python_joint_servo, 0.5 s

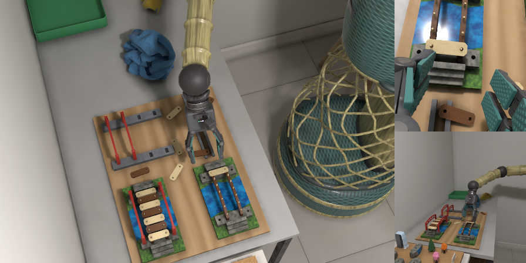R joints 85 4 83 88 100 49 -17, 640 376 886, -14 57 -81, 99 12 -8, 69. Torso joints 645. Camera 711 1081 2299, -3 -48 -88, -100 3 2
arm.servo_j([1.479, 0.075, 1.447, 1.536, 1.741, 0.858, -0.303])
arm.gripper.move(0.069)
torso.move(0.645)

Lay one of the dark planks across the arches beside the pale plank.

arm.servo_j([1.529, 0.038, 1.391, 1.479, 1.762, 0.979, -0.233])
